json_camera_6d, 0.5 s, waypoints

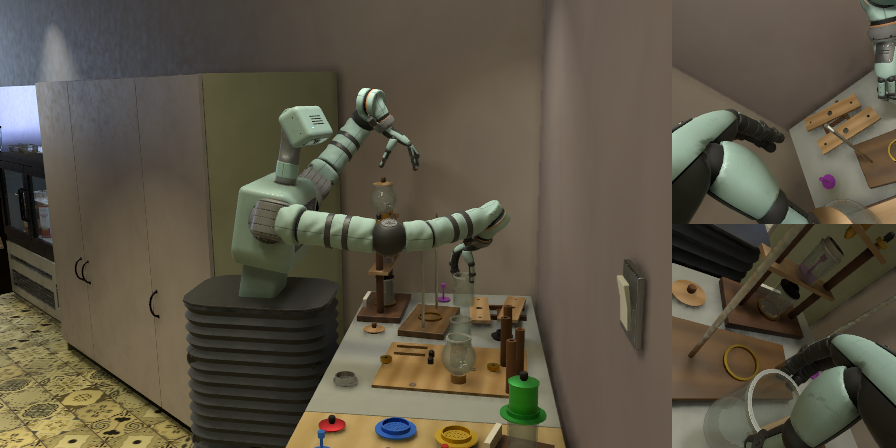R 346 142 1931, 2 98 20, -48 -16 86, 51, tips 12 5 105, 18 69 105, 3 69 105. L 183 -170 2077, -9 98 20, -100 -7 -6, 81, tips 13 10 103, 18 -89 104, 3 -90 105. Base. Camera 697, -3 -98 -20
{"right": {"position": [0.346, 0.142, 1.931], "rotation": [-0.875, 0.116, -0.470, -0.484, -0.161, 0.860], "gripper": 0.051, "thumb": [0.012, 0.005, 0.105], "index": [0.018, 0.069, 0.105], "middle": [0.003, 0.069, 0.105]}, "left": {"position": [0.183, -0.170, 2.077], "rotation": [0.048, 0.201, -0.978, -0.995, -0.074, -0.064], "gripper": 0.081, "thumb": [0.013, 0.010, 0.103], "index": [0.018, -0.089, 0.104], "middle": [0.003, -0.090, 0.105]}, "base": [0.000, 0.000, 0.000]}

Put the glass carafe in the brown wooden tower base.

{"right": {"position": [0.283, 0.149, 2.013], "rotation": [-0.779, 0.143, -0.611, -0.627, -0.131, 0.768], "gripper": 0.037, "thumb": [0.014, 0.026, 0.103], "index": [0.017, 0.055, 0.103], "middle": [0.003, 0.060, 0.103]}, "left": {"position": [0.183, -0.170, 2.076], "rotation": [0.048, 0.202, -0.978, -0.995, -0.075, -0.064], "gripper": 0.081, "thumb": [0.013, 0.010, 0.103], "index": [0.018, -0.089, 0.104], "middle": [0.003, -0.089, 0.105]}, "base": [0.000, 0.000, 0.000]}
